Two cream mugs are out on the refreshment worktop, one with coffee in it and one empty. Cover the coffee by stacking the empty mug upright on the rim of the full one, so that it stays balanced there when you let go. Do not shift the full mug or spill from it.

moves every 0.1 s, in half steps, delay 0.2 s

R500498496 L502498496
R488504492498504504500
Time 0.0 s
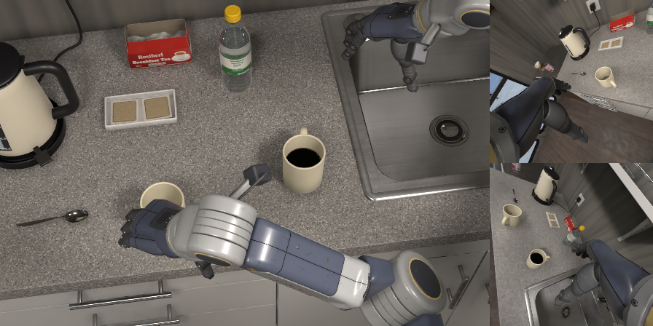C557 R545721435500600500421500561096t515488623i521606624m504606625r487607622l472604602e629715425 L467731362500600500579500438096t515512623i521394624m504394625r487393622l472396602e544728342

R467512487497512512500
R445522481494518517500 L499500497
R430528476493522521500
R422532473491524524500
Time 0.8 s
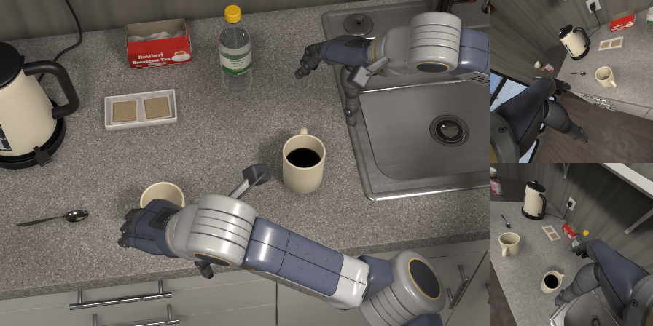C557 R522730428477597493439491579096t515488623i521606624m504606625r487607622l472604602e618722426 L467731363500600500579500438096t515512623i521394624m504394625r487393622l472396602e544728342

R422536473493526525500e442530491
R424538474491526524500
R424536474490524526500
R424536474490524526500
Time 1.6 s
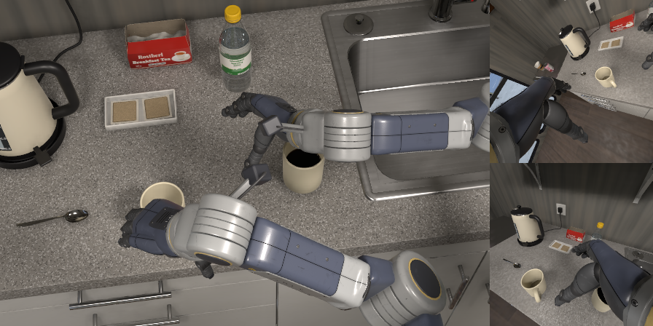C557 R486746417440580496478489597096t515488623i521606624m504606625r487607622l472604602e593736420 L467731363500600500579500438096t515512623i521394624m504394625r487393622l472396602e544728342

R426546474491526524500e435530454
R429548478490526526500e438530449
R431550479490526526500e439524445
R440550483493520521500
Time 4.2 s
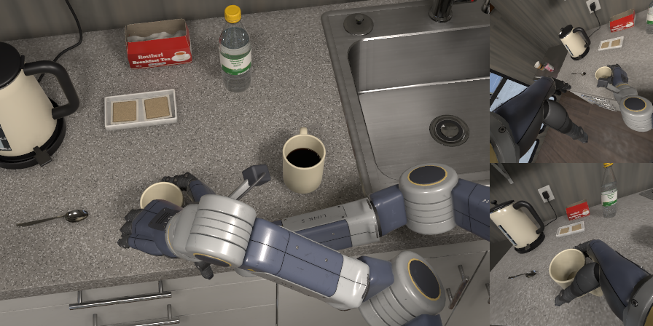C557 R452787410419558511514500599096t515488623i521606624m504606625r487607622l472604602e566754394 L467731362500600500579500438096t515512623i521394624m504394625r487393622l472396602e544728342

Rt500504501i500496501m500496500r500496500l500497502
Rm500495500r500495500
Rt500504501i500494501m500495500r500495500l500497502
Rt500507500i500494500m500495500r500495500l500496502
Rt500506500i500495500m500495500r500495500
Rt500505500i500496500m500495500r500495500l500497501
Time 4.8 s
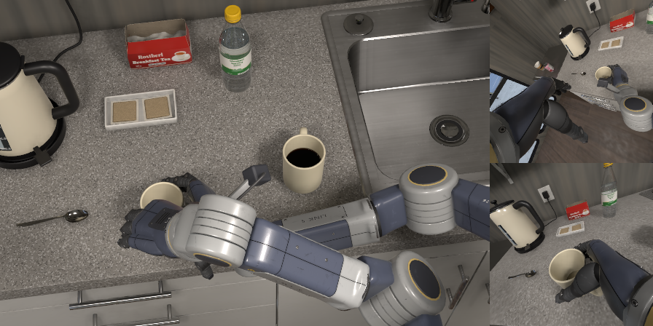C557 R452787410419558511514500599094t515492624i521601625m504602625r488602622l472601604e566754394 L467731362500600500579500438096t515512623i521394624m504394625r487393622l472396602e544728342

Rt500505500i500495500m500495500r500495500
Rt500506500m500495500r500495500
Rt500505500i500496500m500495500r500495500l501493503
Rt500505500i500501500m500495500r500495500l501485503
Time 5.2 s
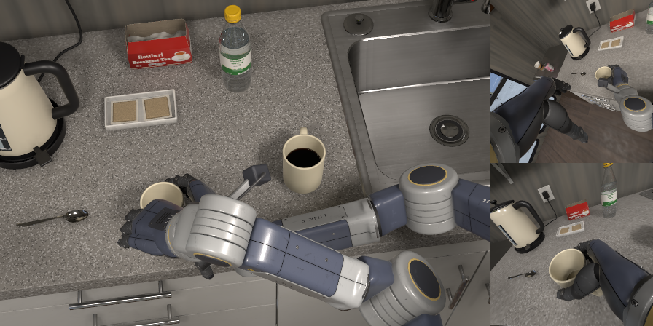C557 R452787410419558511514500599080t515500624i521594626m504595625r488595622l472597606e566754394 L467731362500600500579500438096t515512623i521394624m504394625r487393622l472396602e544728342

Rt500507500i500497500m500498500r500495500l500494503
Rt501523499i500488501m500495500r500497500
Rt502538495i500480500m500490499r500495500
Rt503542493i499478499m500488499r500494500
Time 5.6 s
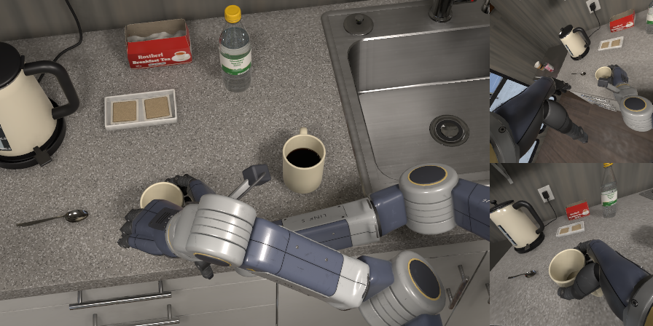C557 R452787410419558511514500599074t515503624i521592625m504592625r488590622l473586609e566754394 L467731362500600500579500438096t515512623i521394624m504394625r487393622l472396602e544728342

R503494499t503542492i499477499m500487499l500499500
R503478499
R506456501
R520434505i500476499m501487499
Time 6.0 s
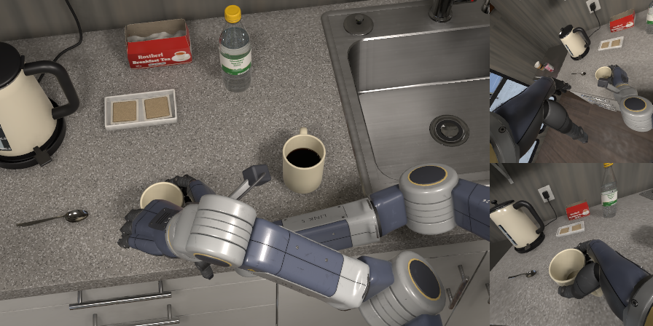C557 R452787410419558511513500599071t515506625i521591625m504592625r487590622l472587610e566754394 L467731362500600500579500438096t515512623i521394624m504394625r487393622l472396602e544728342

R535422510e522482534
R551422517e535484543
R566428524e547492546
R577440529e556498546
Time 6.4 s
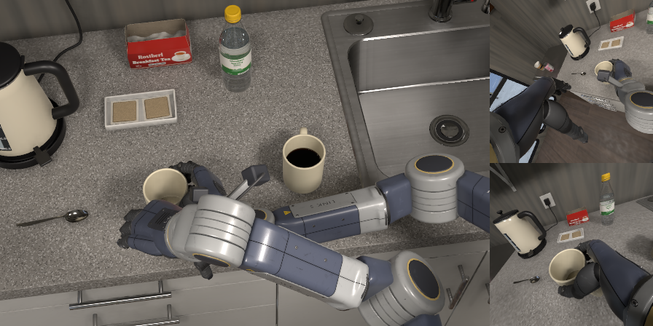C557 R456775411419558511514500599071t516506625i521591625m504592625r487590622l473584611e569751399 L467731362500600500579500438096t515512623i521394624m504394625r487393622l472396602e544728342

R583450530e564502543
R587458532e569508537
R589466531e574510530
R591474531t501541492r501494500e579512526
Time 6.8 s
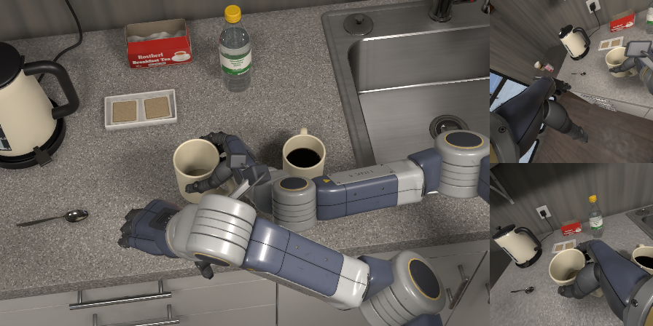C557 R472762418419558511514500599071t516506625i521591625m504592625r487590622l473584611e581751409 L467731363500600500579500438096t515512623i521394624m504394625r487393622l472396602e544728342

R593480532e583512521
R592484534e586514514
R592488534e590514506
R589494531e589516499
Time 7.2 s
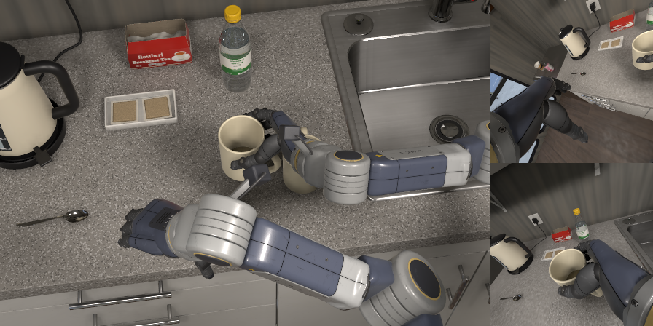C557 R492756425419558511514500599071t515506625i521591626m504592625r487590622l473584611e599754415 L467731362500600500579500438096t515512623i521394624m504394625r487393622l472396602e544728342

R582498527e582516494
R566504520e567514489
R544506514e547510489
R522504504e523506493
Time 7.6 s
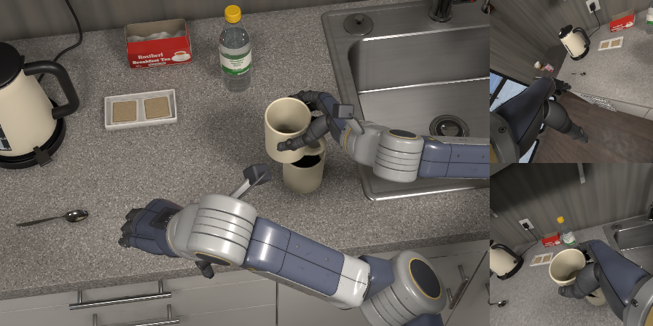C557 R511755433419558511513500599071t515506625i521591626m504592625r487590622l473584611e619757415 L467731363500600500579500438096t515512623i521394624m504394625r487393622l472396602e544728342

R507500499e505502498
Re499498502
hold
R502498496
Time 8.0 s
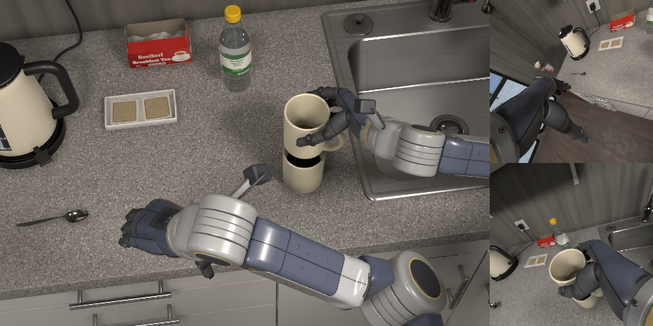C557 R517757435419558511513500599071t515506625i521591626m504592625r487590622l473584611e625759414 L467731363500600500579500438096t515512623i521394624m504394625r487393622l472396602e544728342

R502506496
R502516496
R502520496
R502520496
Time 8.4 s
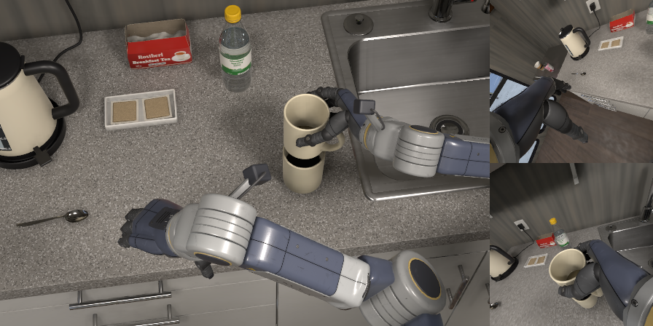C557 R517757436419558511513500599071t515506625i521591626m504592625r487590622l473585610e626759413 L467731363500600500579500438096t515512623i521394624m504394625r487393622l472396602e544728342

R502518496499500497500
R502514496e501502498
R502510496t503541492m500487499e502500501
R501506498e501502498
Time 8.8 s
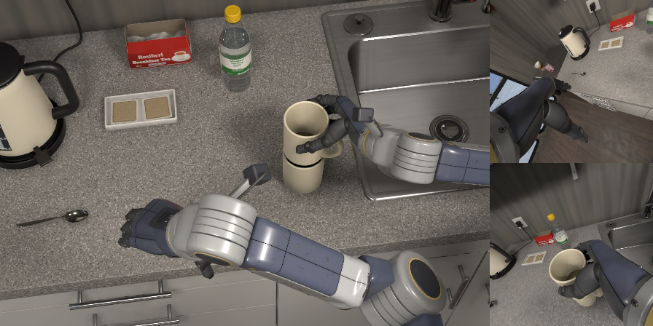C557 R517762435419558510513501599071t515506625i521591626m504592625r487590622l473585610e627762411 L467731363500600500579500438096t515512623i521394624m504394625r487393622l472396602e544728342

R501504498e499502497
Re500502500
hold
R500500496
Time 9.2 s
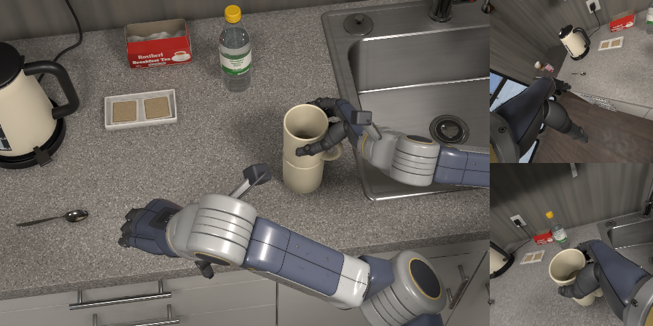C557 R517765436420558511513501599071t515506625i521591626m504592625r487590622l473585610e627763411 L467731363500600500579500438096t515512623i521394624m504394625r487393622l472396602e544728342

hold
hold
Rt501532495i500482499m500490499r500495500l499503499
Rt500511500i500494500m500497500r500498500l500501500
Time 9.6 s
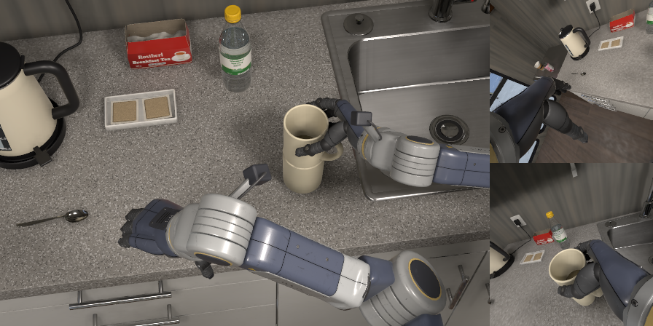C557 R517765436420559511513501599071t516506625i521591626m504592625r488590622l473585610e627763411 L467731363500600500579500438096t515512623i521394624m504394625r487393622l472396602e544728342

Rt500499500i500501500m500501500r500501500
Rt500498500i500502500m500502500r500502500l500502499
Rt500497500i500503500m500503500r500504500l500503499
Rt500497500i500504500m500504500r500504500l500505499
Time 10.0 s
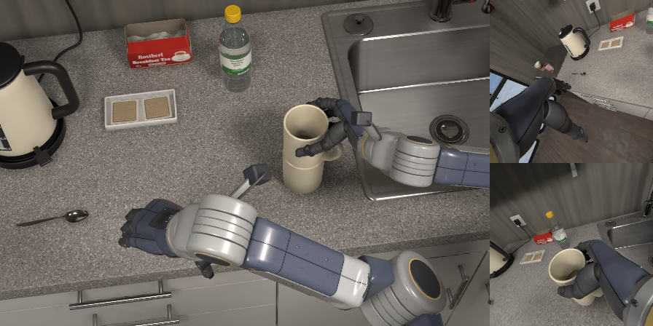C557 R517765435420559511513501599073t516504625i521592625m504593625r487590621l473586610e627763411 L467731363500600500579500438096t515512623i521394624m504394625r487393622l472396602e544728342

R501496498t499488499i500511499m500511500r500511500l500511496
R504494497t499486498i500510499m500511500l500513495
R513490495r500507500l499511495
R528484493r500505500l499509496
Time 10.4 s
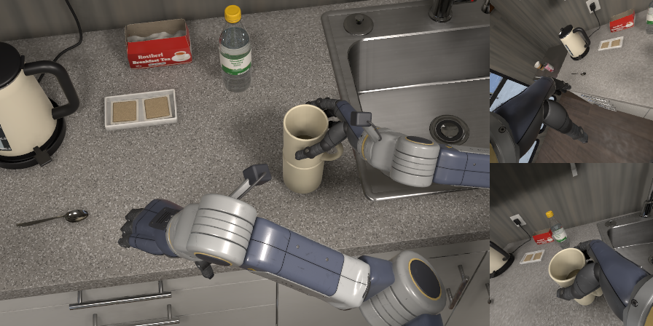C557 R517765435420559510513501599087t516498625i521600625m504599625r487597622l473591609e627763411 L467731363500600500579500438096t515512623i521394624m504394625r487393622l472396602e544728342

R544474492t500499500e535492496
R558464489e545488494
R568456487e553488491
R575452486e556486489
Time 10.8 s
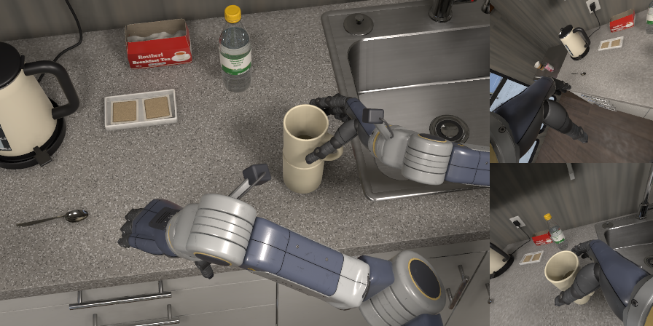C557 R523762435420559511514501599096t515487623i521606624m504606625r487606622l472603603e632762410 L467731363500600500579500438096t515512623i521394624m504394625r487393622l472396602e544728342

R573450485500500500500e556484489
R568452486e552482489
R556460489e543484489
R542470491e534488489
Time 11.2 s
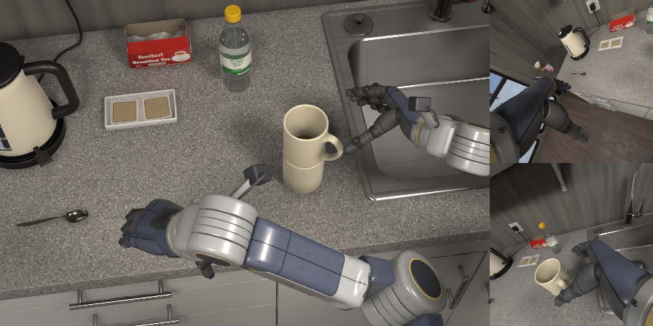C557 R539752432420558511514501599096t515488623i521606624m504606625r487607622l472603603e644759408 L467731363500600500579500438096t515512623i521394624m504394625r487393622l472396602e544728342

R523482493e518492495
hold
hold
hold
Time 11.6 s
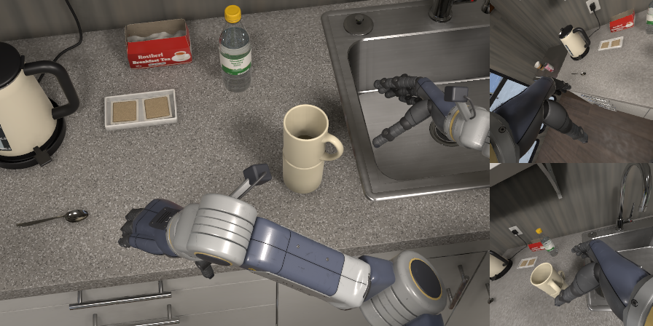C557 R548745431420558511514501599096t515488623i521606624m504606625r487607622l472603603e652757405 L467731362500600500579500438096t515512623i521394624m504394625r487393622l472396602e544728342

hold
hold
hold
hold
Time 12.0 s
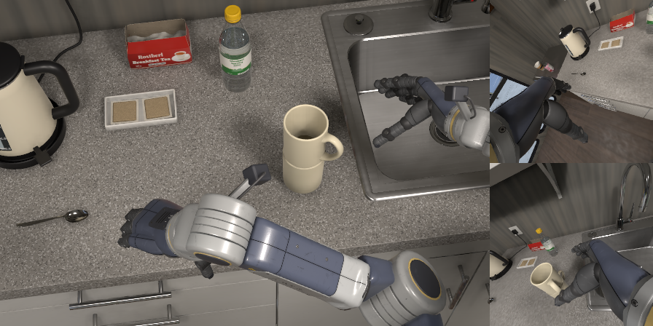C557 R548745431420559510514501599096t515488623i521606624m504606625r487607622l472603603e652757405 L467731363500600500579500438096t515512623i521394624m504394625r487393622l472396602e544728342

hold
hold
hold
hold
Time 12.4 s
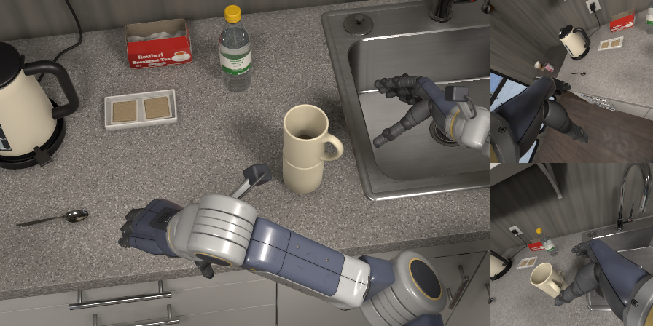C557 R548745431420559511514501599096t515488623i521606624m504606625r487607622l472603603e652757405 L467731363500600500579500438096t515512623i521394624m504394625r487393622l472396602e544728342

hold
hold
hold
hold
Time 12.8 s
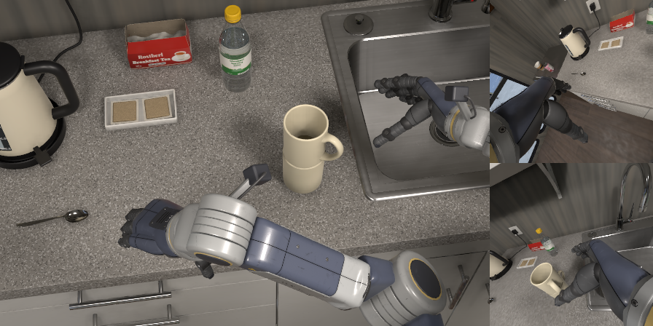C557 R548745431420559511514501599096t515488623i521606624m504606625r487607622l472603603e652757405 L467731363500600500579500438096t515512623i521394624m504394625r487393622l472396602e544728342

done
